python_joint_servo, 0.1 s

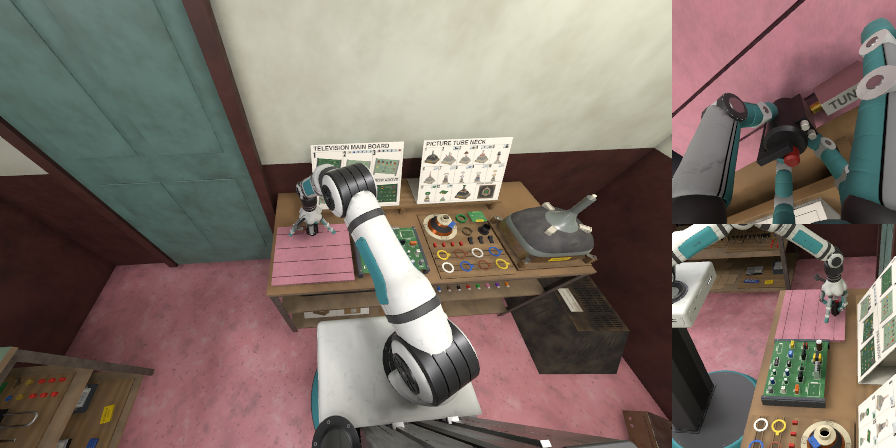R joints -22 62 74 0 44 22, 654 244 54, 0 0 -100, 100 0 0, 34, tips 0 -24 146, 99 -32 140, 15 21 146, -14 19 146, -98 -32 141. Torso joints 671. Base. Camera 18 183 909, 61 -5 -79, -8 -100 0
arm.servo_j([-0.388, 1.083, 1.284, 0.004, 0.775, 0.390])
arm.gripper.move(0.034)
arm.move_thumb(0.000, -0.024, 0.146)
arm.move_index(0.099, -0.032, 0.140)
arm.move_middle(0.015, 0.021, 0.146)
arm.move_ring(-0.014, 0.019, 0.146)
arm.move_little(-0.098, -0.032, 0.141)
torso.move(0.671)
base.move(0.000, 0.000, 0.000)

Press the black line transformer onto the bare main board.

arm.servo_j([-0.388, 1.072, 1.289, 0.003, 0.780, 0.390])
arm.gripper.move(0.019)
arm.move_thumb(0.000, -0.004, 0.135)
arm.move_index(0.093, -0.030, 0.143)
arm.move_middle(0.003, 0.005, 0.137)
arm.move_ring(-0.003, 0.004, 0.137)
arm.move_little(-0.100, -0.033, 0.139)
